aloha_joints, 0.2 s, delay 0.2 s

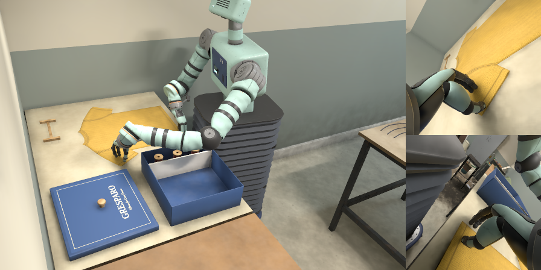R joints 31 12 -48 116 76 -102 10, 289 69 24, 0 0 -100, -7 100 0, 28, tips 13 19 104, 17 60 105, 4 61 105. L joints 51 42 -36 72 102 -74 -23, 582 197 24, 0 0 -100, -45 90 0, 31, tips 13 -18 104, 18 -62 105, 3 -63 105. Torso joints 239. Base. Camera 700 1380 923, -31 -78 -55, -94 32 8
[0.885, 0.741, -0.634, 1.258, 1.782, -1.285, -0.398, 0.39, 0.013, -0.018, 0.104, 0.018, -0.062, 0.105, 0.003, -0.063, 0.105, 0.544, 0.214, -0.839, 2.030, 1.322, -1.780, 0.169, 0.35, 0.013, 0.019, 0.104, 0.017, 0.060, 0.105, 0.004, 0.061, 0.105, 0.239, 0.000, 0.000, 0.000]

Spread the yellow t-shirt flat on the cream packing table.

[0.877, 0.729, -0.635, 1.240, 1.771, -1.271, -0.420, 0.32, 0.013, -0.018, 0.104, 0.017, -0.060, 0.105, 0.003, -0.060, 0.106, 0.528, 0.216, -0.843, 2.015, 1.303, -1.756, 0.139, 0.30, 0.013, 0.019, 0.104, 0.018, 0.060, 0.105, 0.003, 0.061, 0.106, 0.239, 0.000, 0.000, 0.000]
